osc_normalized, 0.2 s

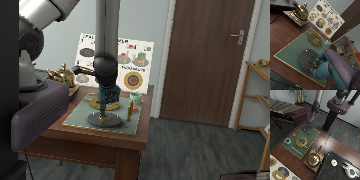R 470 -110 860, 5 0 -100, 99 10 4, 6, tips 16 32 125, 15 61 126, 7 45 70, -10 41 62, -22 41 56. Camera -585 -377 1271, 95 14 -28, 18 -98 11

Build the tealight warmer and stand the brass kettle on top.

[0.000, 0.000, 0.000, 0.000, 0.000, 0.000, 0.81, -0.037, 0.002, 0.003, 0.036, -0.004, 0.003, 0.000, 0.000, 0.000, 0.000, 0.000, 0.000, 0.000, 0.000, 0.000]
